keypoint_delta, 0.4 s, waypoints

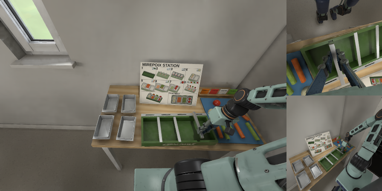R 318 607 297, -24 97 3, -97 -24 -1, 15. Base. Camera 1578, 0 74 67, 100 0 0

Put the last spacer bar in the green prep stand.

R498507501486497499514504499 B500500500
